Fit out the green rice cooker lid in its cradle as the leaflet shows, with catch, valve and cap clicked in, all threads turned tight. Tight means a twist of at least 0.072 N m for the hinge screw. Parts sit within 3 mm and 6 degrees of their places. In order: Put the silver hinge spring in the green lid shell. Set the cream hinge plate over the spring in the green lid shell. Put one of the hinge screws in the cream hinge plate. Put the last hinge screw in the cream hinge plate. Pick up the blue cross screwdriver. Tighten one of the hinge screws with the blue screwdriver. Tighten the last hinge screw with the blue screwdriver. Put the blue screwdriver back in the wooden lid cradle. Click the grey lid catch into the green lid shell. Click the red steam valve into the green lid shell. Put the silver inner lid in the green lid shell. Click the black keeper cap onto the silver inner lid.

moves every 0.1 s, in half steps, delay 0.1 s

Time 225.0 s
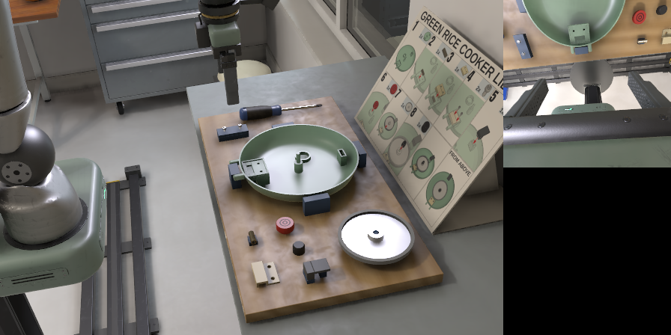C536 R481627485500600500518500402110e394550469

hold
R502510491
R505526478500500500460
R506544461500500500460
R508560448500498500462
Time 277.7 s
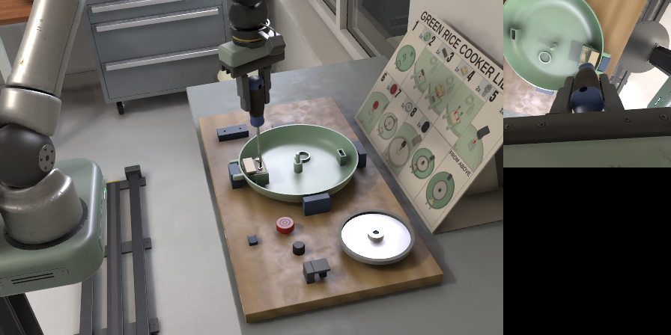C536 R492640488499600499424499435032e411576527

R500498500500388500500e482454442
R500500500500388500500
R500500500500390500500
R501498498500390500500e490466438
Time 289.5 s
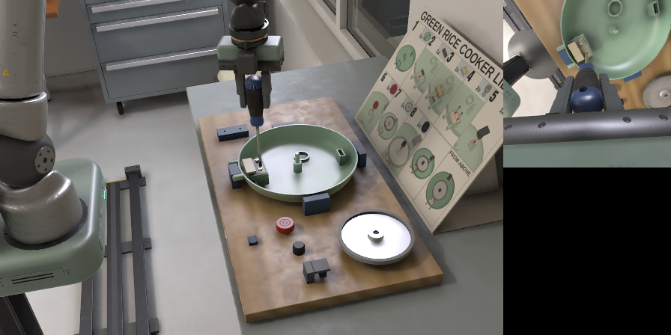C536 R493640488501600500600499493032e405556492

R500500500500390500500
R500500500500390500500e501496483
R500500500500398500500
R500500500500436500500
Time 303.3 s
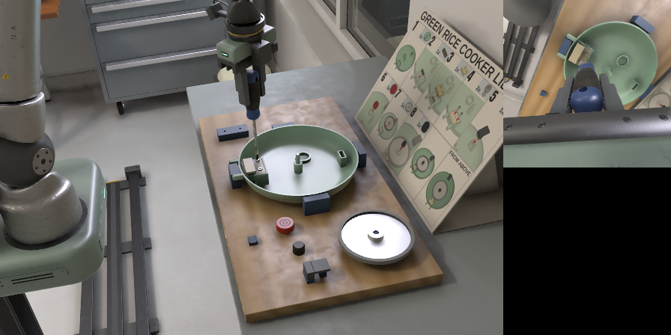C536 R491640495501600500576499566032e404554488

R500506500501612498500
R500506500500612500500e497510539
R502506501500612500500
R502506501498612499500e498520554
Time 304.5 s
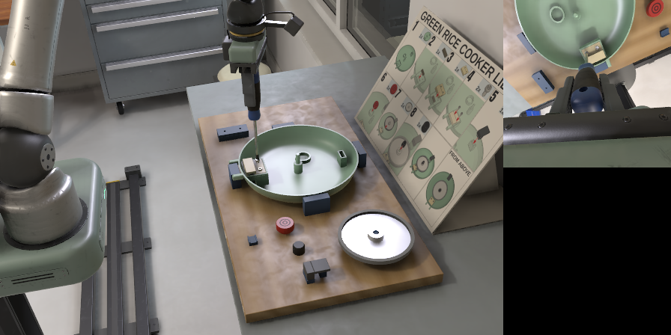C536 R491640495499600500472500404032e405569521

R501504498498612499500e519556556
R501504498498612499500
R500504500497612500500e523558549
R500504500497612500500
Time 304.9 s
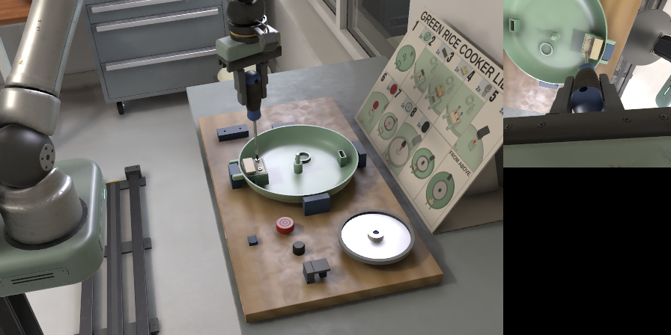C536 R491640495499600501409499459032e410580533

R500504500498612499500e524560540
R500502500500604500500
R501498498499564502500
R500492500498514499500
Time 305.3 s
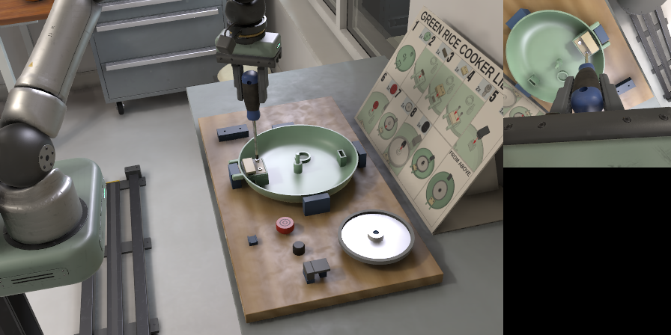C536 R491640495499600501408499540032e414592541

R500492500498456499500e490482490
R500496500500410500500e483460476
R501500498500392500500
R498500499500390500500
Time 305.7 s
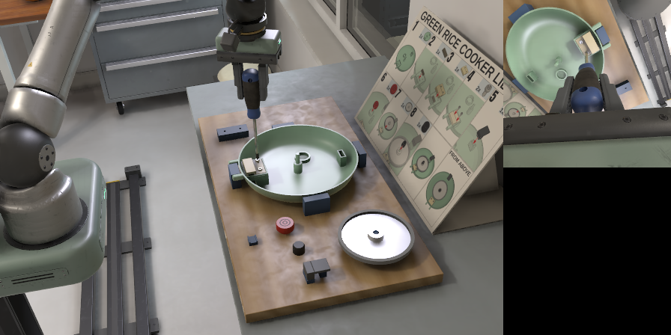C536 R491639495499600501401499514032e413589539

R500500500500390500500e477448459
R500498500500390500500
R500498500500390500500e480452451
R498498499500390500500
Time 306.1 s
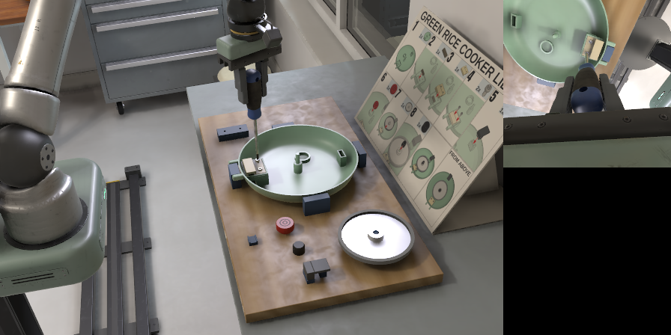C536 R491639495499600500424499434032e408576529

R500500500500390500500e484454444
R500500500500390500500
R500500500500390500500e490458438
R501498498500390500500
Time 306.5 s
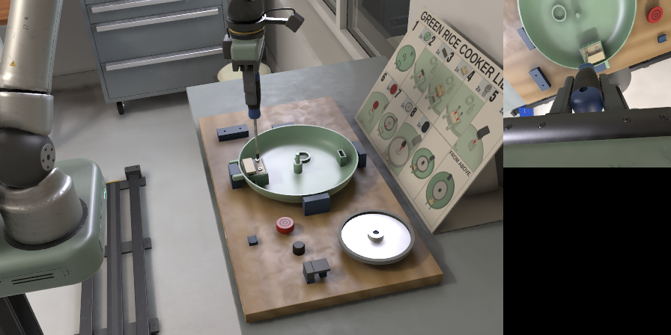C536 R491639495499600499500499400032e404566516

R500498500500390500500e494468437
R500500500500390500500
R500500500500390500500e498478445
R500498500501390498500
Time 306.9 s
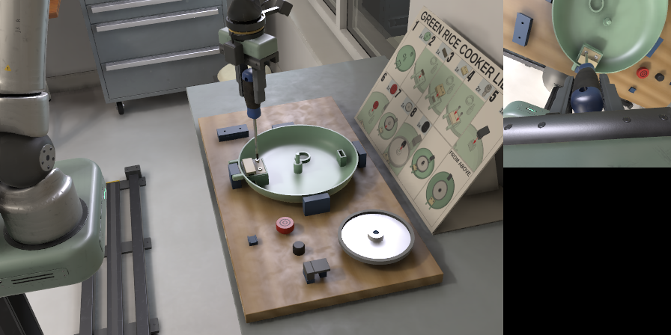C536 R491639495500600499576499435032e403558502

R502500501500390500500e501486457
R500500500500390500500
R500500503500390500500
R498498499500390500500e502494476
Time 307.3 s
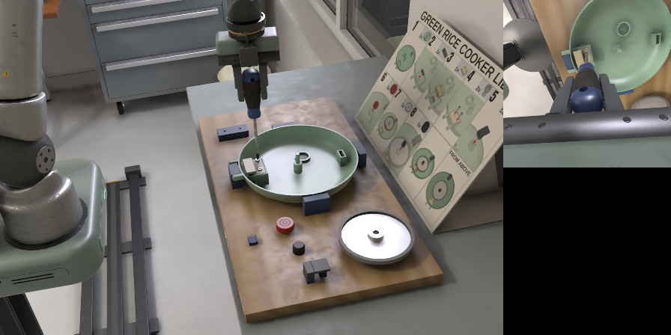C536 R491640495501600500599499514032e404555492

R500500500500390500500
R502500501500398500500
R501498498501438498500
R500498500501478498500
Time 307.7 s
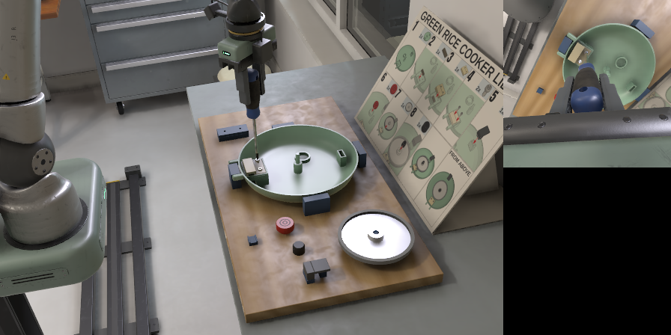C536 R491639495501600500556499583032e405554487

R497500500500496500500
hold
R500500500
hold
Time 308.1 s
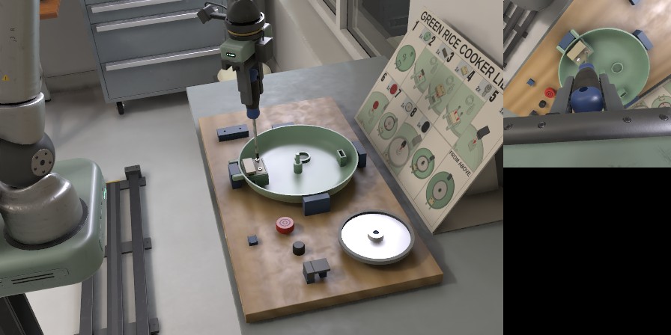C536 R491639495501600501548499588032e404554485

R500502500
R500508500
R500510500499526502500e502504514
R500504500499570502500e498504522
R500504500500600500500
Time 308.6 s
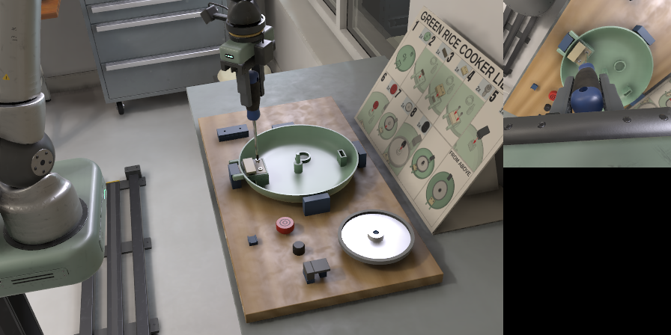C536 R491640495501600501561499579032e405554487

R500504500500610500500
R500504500500612500500e497508533
R500504500500612500500
R500504500500612500500e499512543
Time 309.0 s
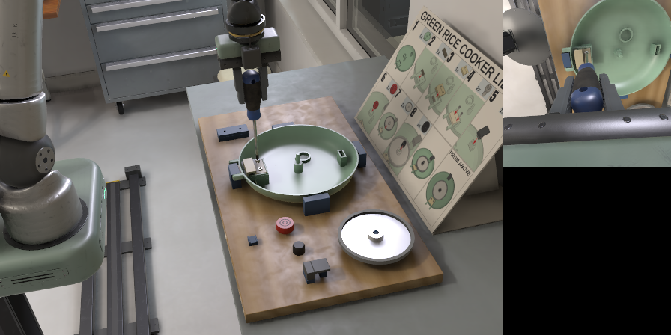C536 R491640495501600500600499507032e404555492

R500504500500612500500
R500504500497612500500e500520554
R500504500500612500500e501526562
R500504500500612500500
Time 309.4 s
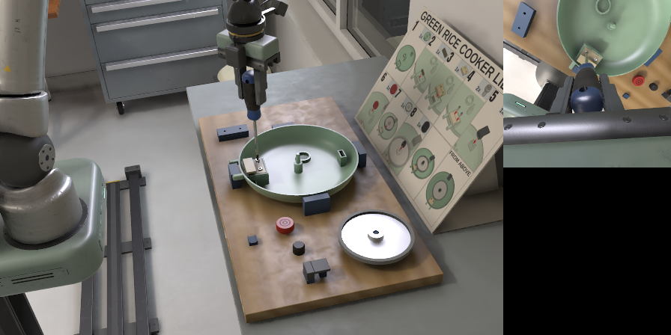C536 R491640495500600500570500429032e404558502

R500504500497612500500
R500504500497612500500e508542570
R500504500499610502500
R500504500497610500500e513550567
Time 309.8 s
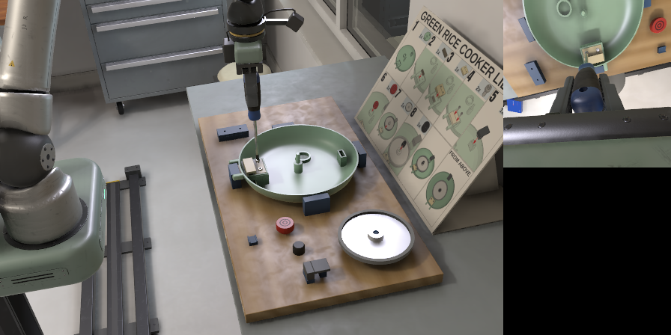C536 R491640495499600500493500400032e405565515

R500504500497612500500
R500504500497612500500e517556562
R501504498498612499500
R501504498497612500500e520558552
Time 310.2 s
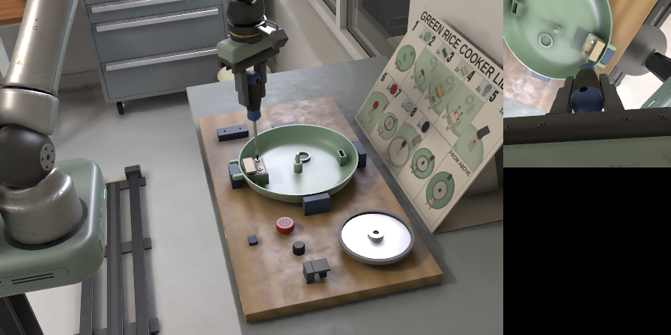C536 R491640495499600501420500440032e408576529

R501504498497612500500
R501504498497612500500e524560544
R500504500498612499500
R500500500497586500500
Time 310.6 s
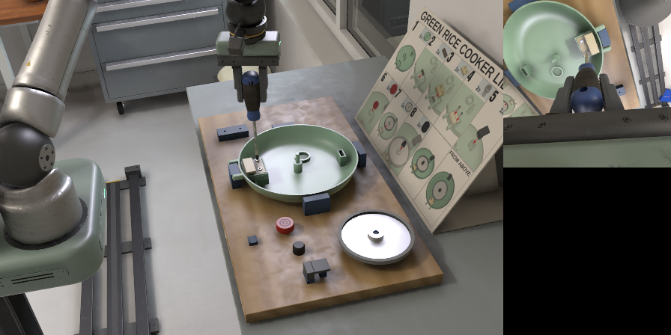C536 R491640495499600502402499522032e413588538

R501494498497540500500
R500492497498484499500e498496496
R498494499500430500500e485470483
R500498500500400500500
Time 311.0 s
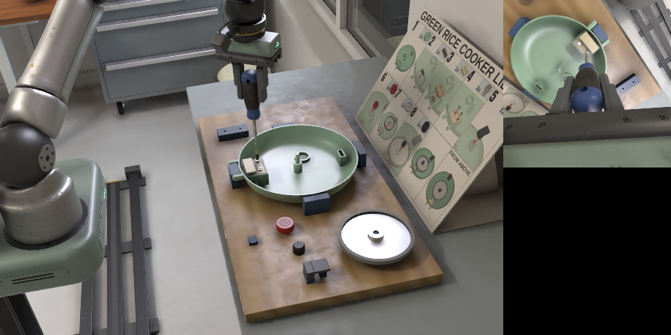C536 R491639495500600501406499534032e414592541

R500500500500390500500e477446464
R500500500500390500500
R500498500500390500500e479448455
R500498500500390500500
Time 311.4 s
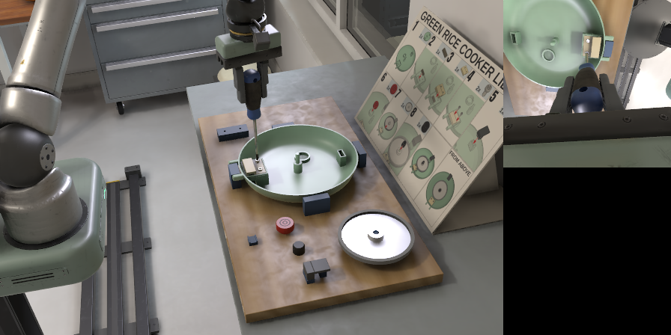C536 R491639495499600500412499452032e409581533

R500500500500390500500e483450448
R500500500500388500500
R500500500500390500500e486456440
R500498500500390500500
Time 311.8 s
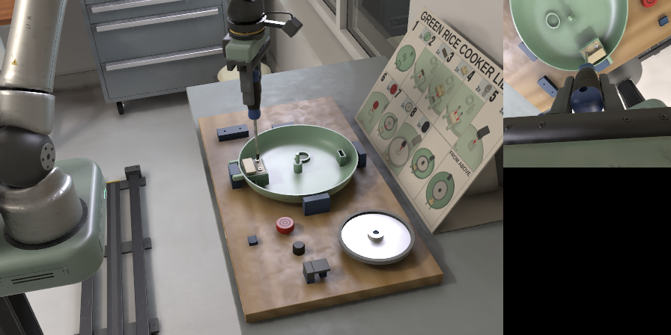C536 R491640495499600499479499402032e405569521

R500498500500390500500e492462440
R498498499500390500500
R500500500500390500500
R500500500500390500500e499478443
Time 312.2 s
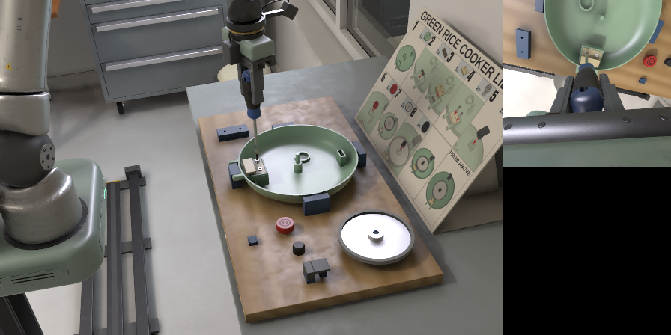C536 R491639495500600499560499420032e403561507

R500500500500390500500
R499500502500390500500e501484454
R501498498500390500500
R502500501500390500500
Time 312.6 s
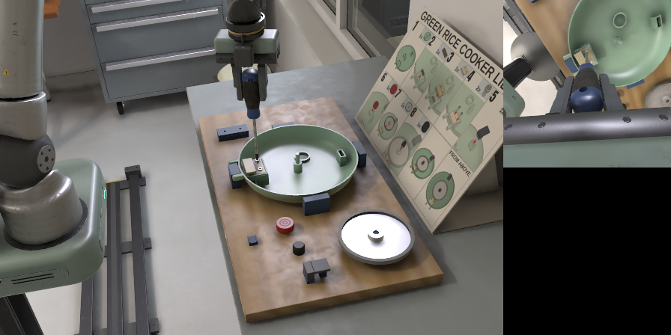C536 R491639495501600499600499493032e403556495

R500500500501390498500e501494473
R500498500501390498500
R499498502500390500500
R500500500500416500500
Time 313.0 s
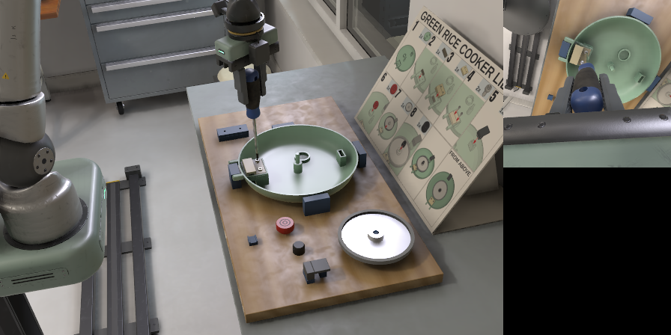C536 R491639495501600500571499571032e404554488

R500500500500460500500
hold
hold
R500506500
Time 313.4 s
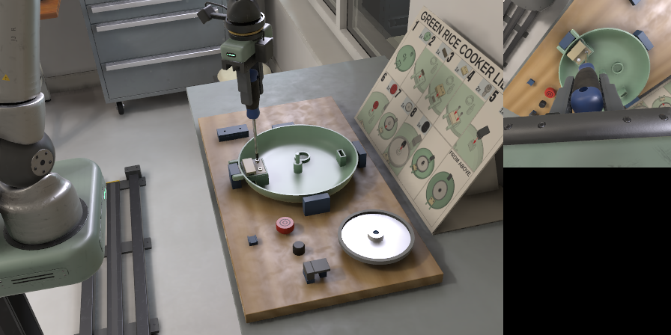C536 R491639495501600501548499588032e404554486

R500510500500508500500
R500506500500548500500
R500504500500590500500e498504522
R500504500500608500500
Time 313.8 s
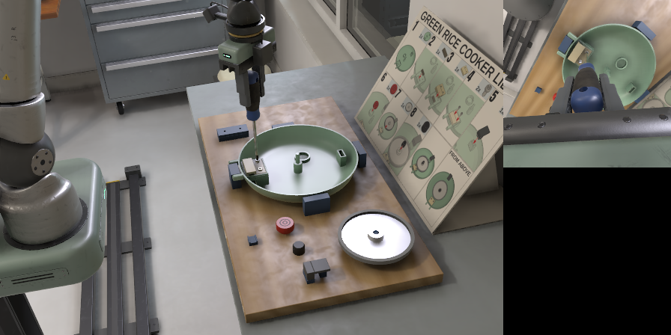C536 R491640495501600501569499573032e405554487

R500504500500612500500e496506530
R500504500500612500500
R500504500500612500500
R500504500500612500500e498514544
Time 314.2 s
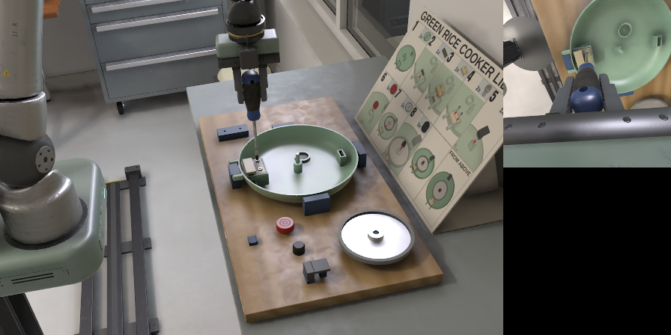C536 R491640495501600500600499496032e404555493

R500504500500612500500
R500504503497612500500e500524561
R500504500498612499500
R500504500500612500500e503534567
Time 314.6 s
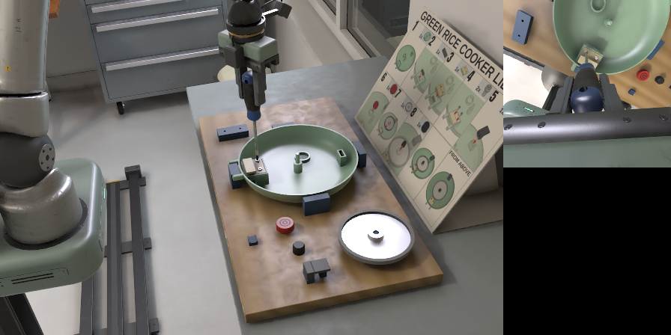C536 R491640495500600499562500422032e404559503

R500504500500612500500
R502504501497610500500
R502504501497610500500e511548570
R501504498498612499500
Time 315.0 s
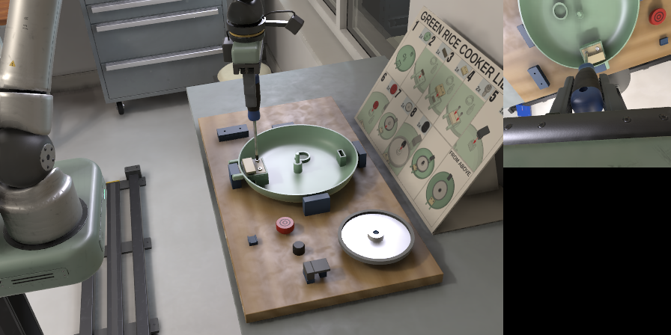C536 R491640495499600500482500402032e405566517

R500504500497612500500e516554564
R500504500497612500500
R502504501497612500500e520558555
R501504498498612499500
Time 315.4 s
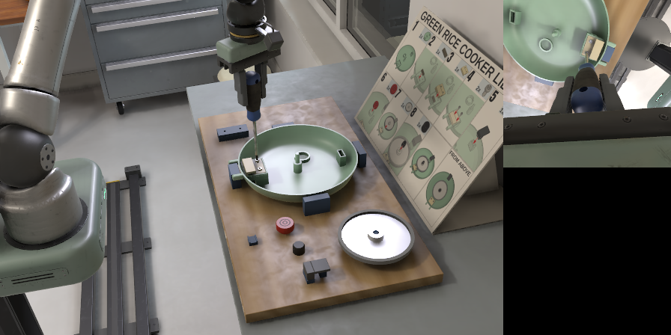C536 R491640495499600501414499449032e408577530

R501504498498612499500e522560546
R501504498497612500500
R500502500497604500500
R501498498497564500500
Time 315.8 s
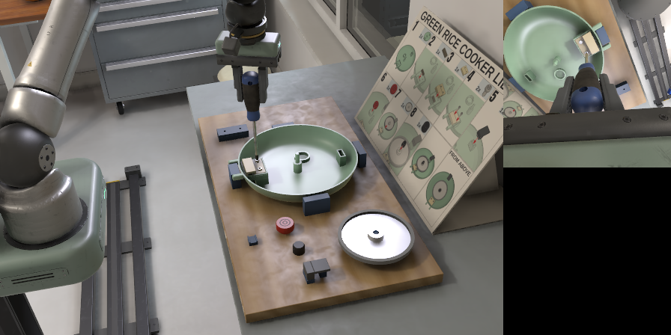C536 R491640495499600502405498531032e413589539

R501492498497514500500
R500492500498456499500e492484491
R500496500501410498500e479462478
R500500500500394500500
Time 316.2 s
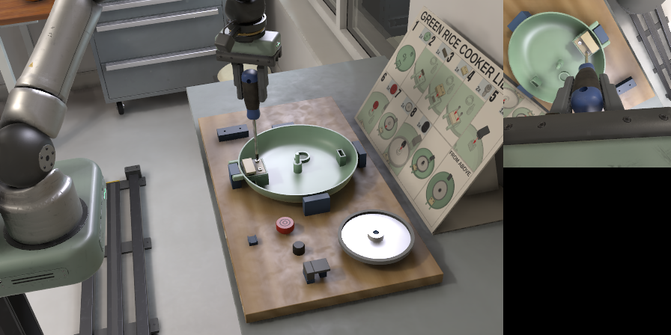C536 R491639495499600501403499524032e414591540

R498500499500390500500
R499498502500390500500e477446459
R500498500500390500500
R500500500500390500500e482450452
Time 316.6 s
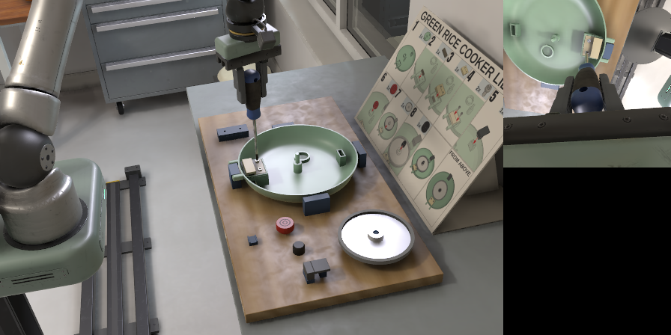C536 R491639495499600500418499443032e409579532

R498500499500390500500
R500500500500390500500
R501498498500390500500e488458442
R501498498500390500500
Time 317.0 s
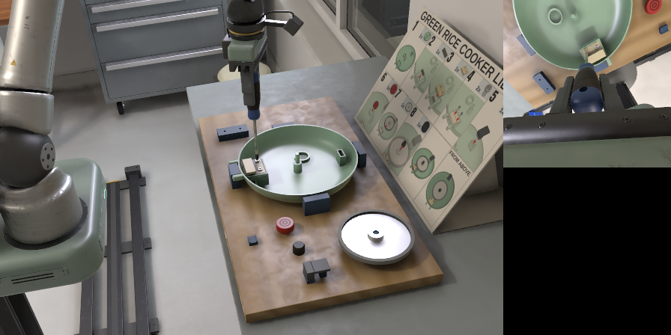C536 R491640495499600499489499401032e405568519

R502500501500390500500e491464437
R500500500500390500500
R500500500500390500500e496474441
R500498500501390498500
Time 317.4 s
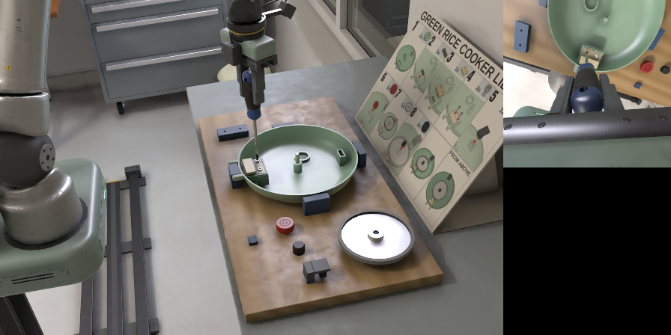C536 R491640495500600499568499427032e404560505

R500498500500390500500e499482450
R500498500500390500500
R500500503500390500500e503490464
R500500500500390500500
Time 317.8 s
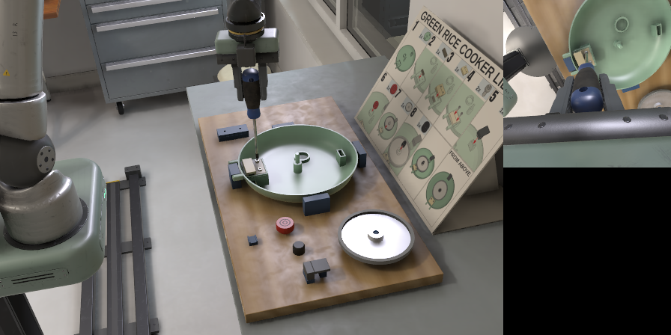C536 R491639495501600500600499504032e404556494

R500500500500390500500
R501500498500390500500e502494478
R500500500501398498500
R499500502500436500500
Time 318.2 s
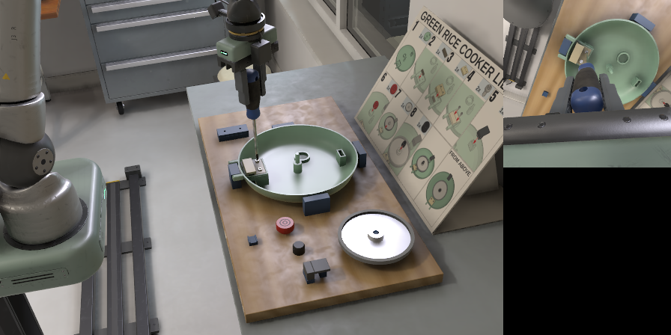C536 R491640495501600500564499577032e404554488

hold
hold
R500500500500500500500
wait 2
R500504500
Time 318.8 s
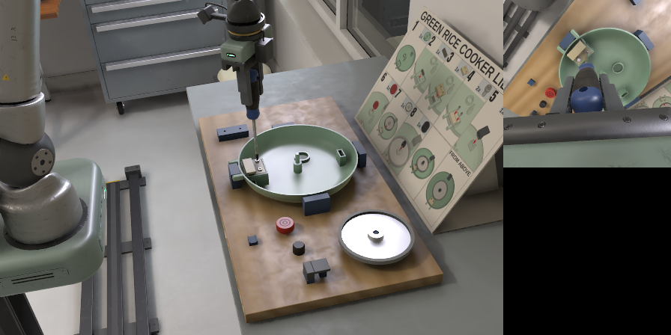C536 R491640495501600500548499588032e405554486

R500510500500508500500
R500508500500548500500
R500504500500590500500e497504520
R500504500500608500500
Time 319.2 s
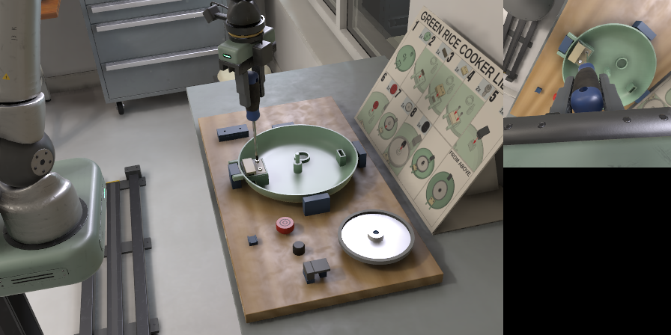C536 R491641495501600500569499572032e405554487

R500504500500610500500e496508530
R500504500500610500500
R500504500498612499500
R500504500500612500500e498514544
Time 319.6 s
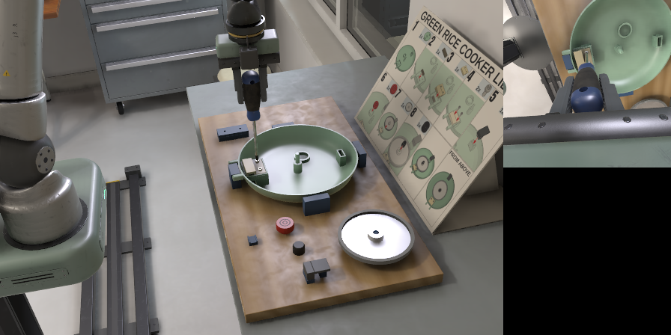C536 R491641495501600499600499497032e404556493

R500504500500612500500
R502504501497612500500e500522561
R500504500498612499500
R500504500498612499500e503532567
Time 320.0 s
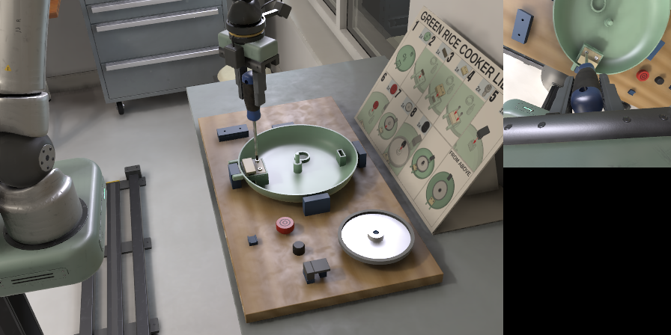C536 R491641495500600499563500422032e404559503

R500504500498612499500
R502504501497614500500e510544572
R501504498497612500500
R501504498497612500500e513552567
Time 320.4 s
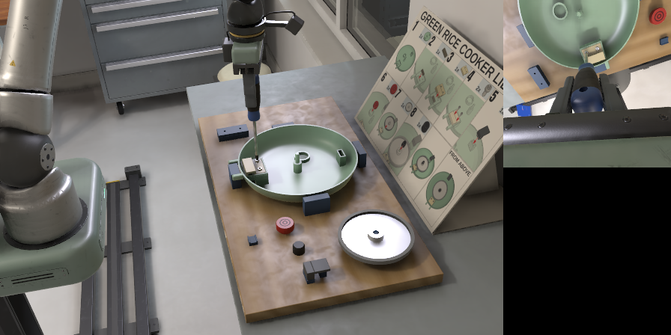C536 R491641495499600500482500402032e405567517

R501504498498612499500
R500504500497612500500e517556559
R501504498497612500500
R501504498497612500500e520560552
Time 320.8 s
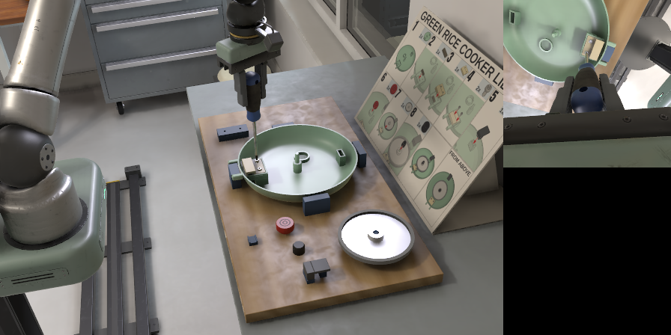C536 R491641495498600501414499449032e409577530

R501504498497612500500
R500504500497612500500
R500502500496604499500e520556536
R500498500497564500500
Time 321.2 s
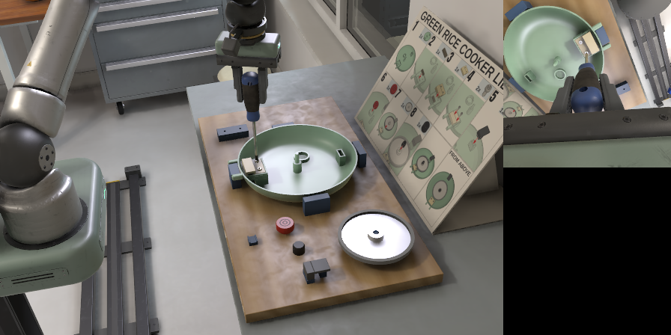C536 R491641495499600502405498531032e413589539

R501492498498514499500
R500492497498456499500
R500496500500410500500e482458475
R500498500500392500500
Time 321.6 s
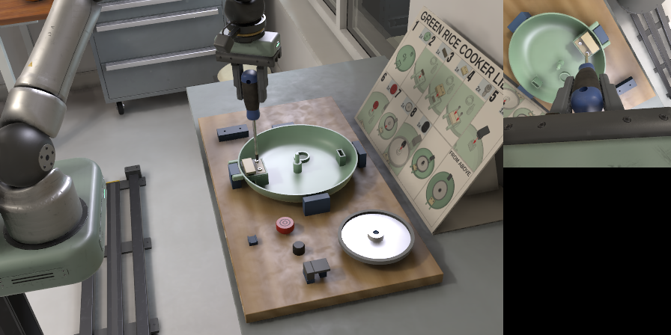C536 R491640495499600501403499525032e414591540

R500500500500390500500
R499500502500390500500e480448458
R500500500500390500500
R500498500500388500500e481452449
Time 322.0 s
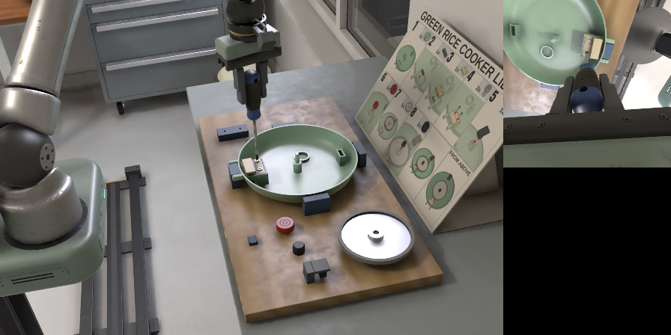C536 R491640495499600500418499443032e409579532

R500498500500388500500
R500500500500390500500
R501500498500390500500e488456442
R500500500500390500500
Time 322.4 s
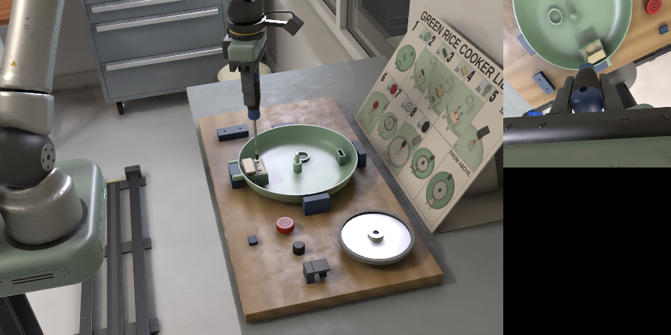C536 R491640495499600499490499401032e405568519

R500500500500390500500e492464440
R498498499500390500500
R500498500500390500500e496472441
R500498500500390500500
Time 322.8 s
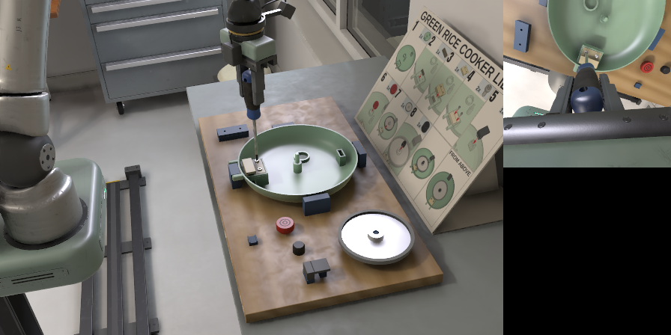C536 R491640495500600499568499427032e403560505

R502500501500390500500e500482449
R500500500501390498500
R500500500500390500500e501490463
R500498500500390500500
